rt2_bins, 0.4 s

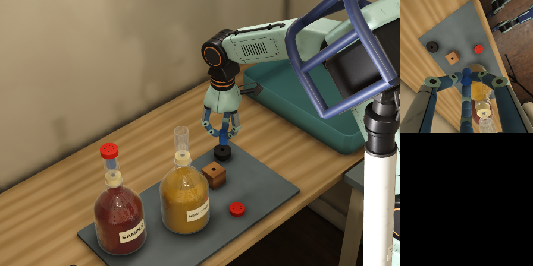R 490 68 1040, 0 -2 -100, -50 87 -2, 19, tips 0 -17 147, 15 9 146, -15 9 147. Camera -452 972 2145, 57 -50 -65, -67 -74 -2

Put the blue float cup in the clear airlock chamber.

0 134 171 190 128 128 128 248 128 128 128 128 128 128 128 128 128
